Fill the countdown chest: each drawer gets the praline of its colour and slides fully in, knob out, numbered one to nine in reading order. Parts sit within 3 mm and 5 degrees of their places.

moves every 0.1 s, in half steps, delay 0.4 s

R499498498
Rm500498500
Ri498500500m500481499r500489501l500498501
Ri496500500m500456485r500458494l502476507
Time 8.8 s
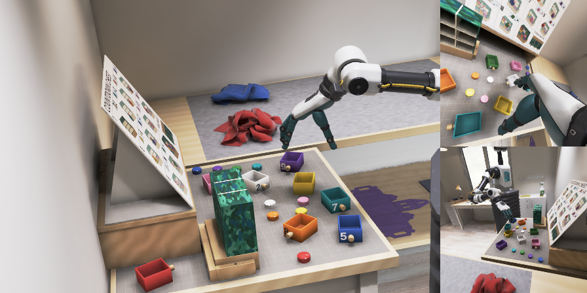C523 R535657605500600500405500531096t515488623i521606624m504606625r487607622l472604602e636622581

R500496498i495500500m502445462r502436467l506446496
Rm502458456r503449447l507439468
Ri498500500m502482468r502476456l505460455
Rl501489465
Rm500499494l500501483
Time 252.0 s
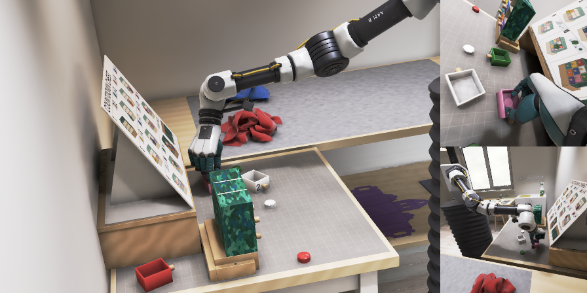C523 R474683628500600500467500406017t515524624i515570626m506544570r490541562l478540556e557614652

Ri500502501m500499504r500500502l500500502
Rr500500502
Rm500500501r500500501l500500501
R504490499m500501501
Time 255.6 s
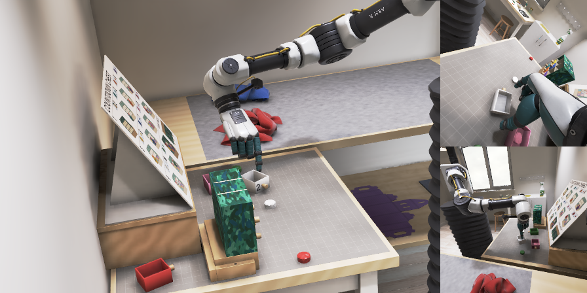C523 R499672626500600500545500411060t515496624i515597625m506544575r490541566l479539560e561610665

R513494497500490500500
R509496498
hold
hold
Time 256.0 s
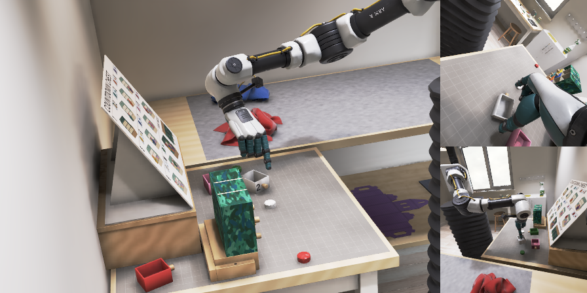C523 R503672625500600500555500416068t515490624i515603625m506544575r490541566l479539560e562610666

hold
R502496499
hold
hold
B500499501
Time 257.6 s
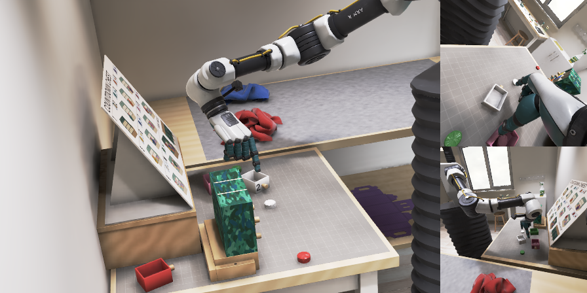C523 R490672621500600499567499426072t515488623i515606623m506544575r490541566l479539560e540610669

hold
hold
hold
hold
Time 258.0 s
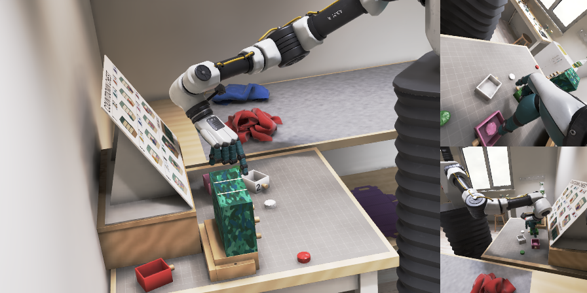C523 R484672618500600499572500430072t515488623i515606623m506544575r490541566l479539560e533610670

hold
hold
hold
hold
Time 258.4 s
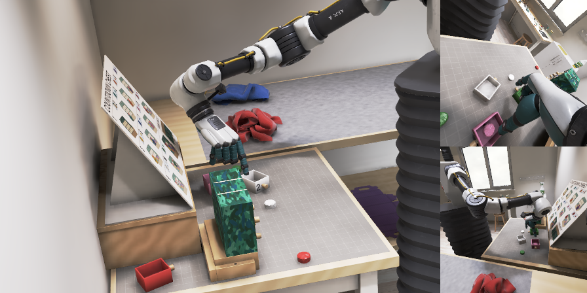C523 R484672618500600500571500430072t515488623i515606623m506544575r490541566l479539560e533610669

hold
hold
hold
hold
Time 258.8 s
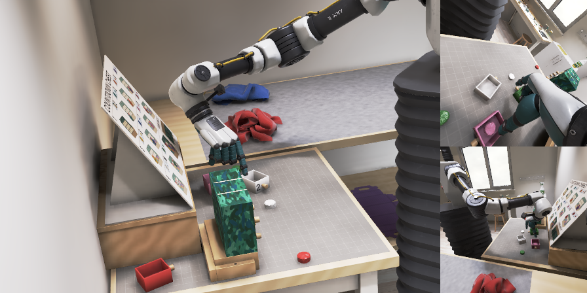C523 R484672618500600500572500430072t515488623i515606623m506544575r490541566l479539560e533610669

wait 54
R504516501
R503536503
R503552503
R502556500
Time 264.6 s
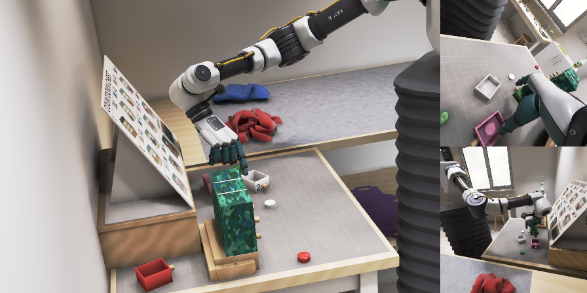C523 R484672618500600500572500430072t515488623i515606623m506544575r490541566l479539560e533610669

R502542499
R504524499
R502506500
hold
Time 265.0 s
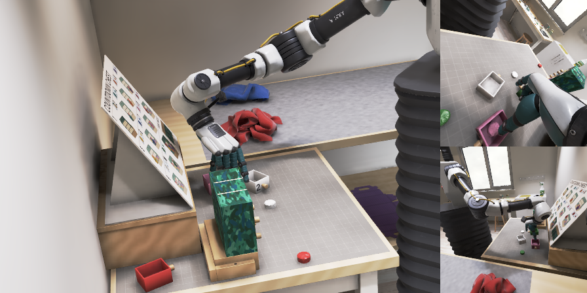C523 R484680619500600500571499430072t515488623i515606623m506544575r490541566l479539560e535616664

Rt501500500
R504498499
R505498497t501500500
hold
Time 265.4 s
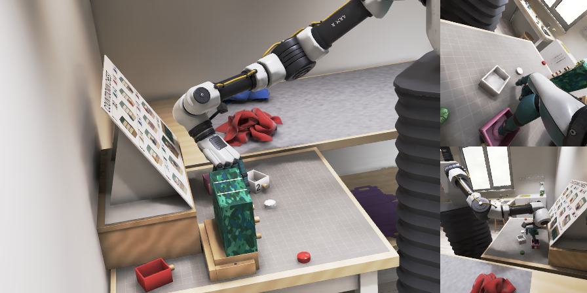C523 R484685618500600500572500430072t514487623i515606623m506544575r490541566l479539560e536618662

R505496497
Rt501502501
R504484499
R502472500
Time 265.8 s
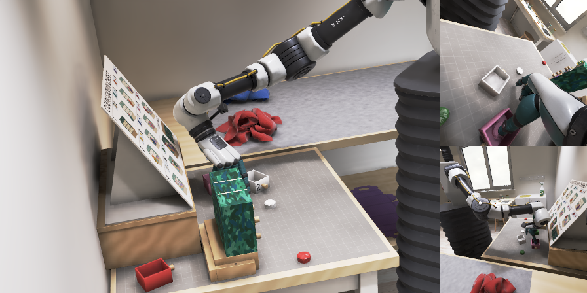C523 R485685618500600500572500430073t515487623i515606623m506544575r490541566l479539560e536618662

R502462500
R502460499t499500500
R502470499
hold
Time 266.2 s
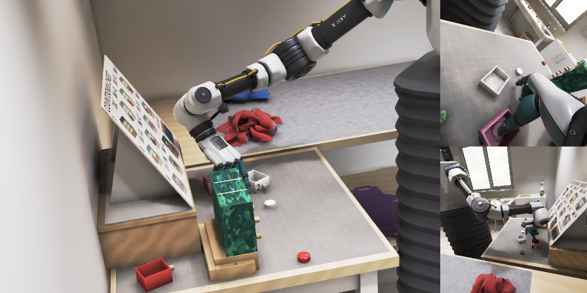C523 R485683618500600500572500430072t516488623i515606623m506544575r490541566l479539560e535617664

hold
hold
hold
hold
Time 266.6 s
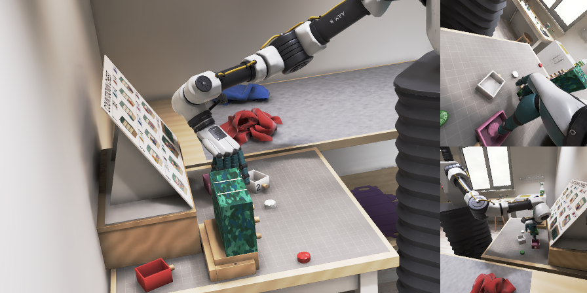C523 R485678618500600500572500430071t515488623i515606623m506544575r490541566l479539560e535614667

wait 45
R503506503502502500500
R505516503
R505526503
R504530501
R502524500
R502512500
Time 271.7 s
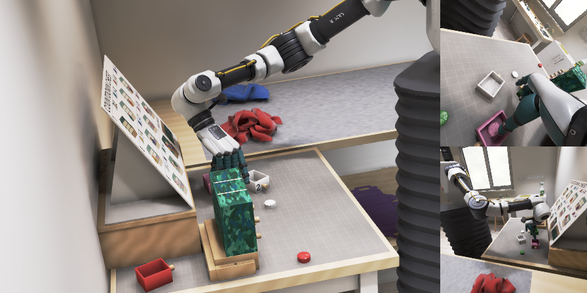C523 R485680618500600500571500429072t515488623i515606623m506544575r490541566l479539560e535615666

R502502500
hold
hold
R503498497
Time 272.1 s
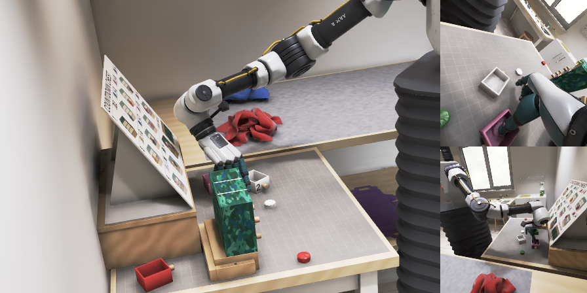C523 R485685619500600500571500429072t515488623i515606623m506544575r490541566l479539560e536618663

Rt500499500
R501496496
hold
Rt500501500
R502486499
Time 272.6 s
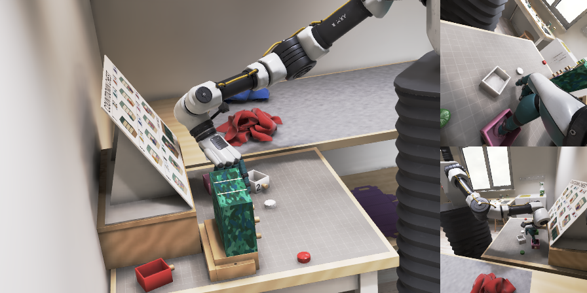C523 R485685618500600501571501429072t515488623i515606623m506544575r490541566l479539560e536618663

R502472499
R502460500
R504458501
R504472501
